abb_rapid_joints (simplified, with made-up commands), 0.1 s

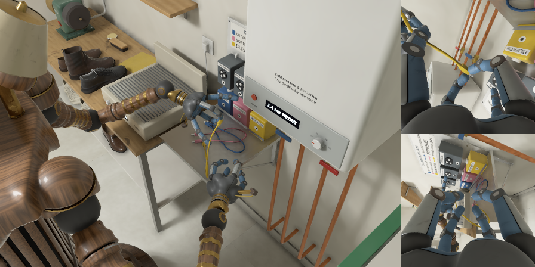R joints 82 70 -113 131 19 -10 -108, 641 -136 1024, 67 72 -18, -47 23 -85, 35, tips 0 -28 179, 27 0 178, 0 27 178, -27 0 178. L joints 64 41 -76 117 -105 49 131, 725 79 1058, 53 -81 -25, 20 41 -89, 7, tips 0 13 163, 114 0 178, -3 -13 163, -115 0 177. Torso joints 307. Base. Camera 143 -917 2115, 31 64 -70, 88 -47 -4
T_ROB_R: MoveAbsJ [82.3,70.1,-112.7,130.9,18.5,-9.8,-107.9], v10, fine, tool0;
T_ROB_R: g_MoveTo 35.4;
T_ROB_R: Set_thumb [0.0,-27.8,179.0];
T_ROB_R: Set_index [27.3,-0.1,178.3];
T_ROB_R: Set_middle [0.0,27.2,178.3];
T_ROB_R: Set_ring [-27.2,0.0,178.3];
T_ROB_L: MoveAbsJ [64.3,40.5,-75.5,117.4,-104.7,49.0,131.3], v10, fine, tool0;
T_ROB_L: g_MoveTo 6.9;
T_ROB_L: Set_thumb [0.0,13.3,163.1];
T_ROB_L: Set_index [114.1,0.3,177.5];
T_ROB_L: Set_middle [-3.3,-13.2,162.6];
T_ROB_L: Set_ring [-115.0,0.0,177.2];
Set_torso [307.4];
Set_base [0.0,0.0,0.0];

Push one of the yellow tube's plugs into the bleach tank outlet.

T_ROB_R: MoveAbsJ [77.4,64.9,-111.1,127.3,20.0,-8.0,-106.1], v300, fine, tool0;
T_ROB_R: g_MoveTo 35.7;
T_ROB_R: Set_index [27.5,0.0,178.5];
T_ROB_R: Set_middle [0.0,27.5,178.5];
T_ROB_R: Set_ring [-27.5,0.0,178.5];
T_ROB_L: MoveAbsJ [67.6,35.8,-76.8,115.5,-98.7,48.6,132.6], v200, fine, tool0;
T_ROB_L: g_MoveTo 0.0;
T_ROB_L: Set_thumb [0.0,-10.5,140.1];
T_ROB_L: Set_index [114.9,0.0,177.2];
T_ROB_L: Set_middle [-0.3,20.9,126.5];
T_ROB_L: Set_ring [-115.5,0.0,177.3];
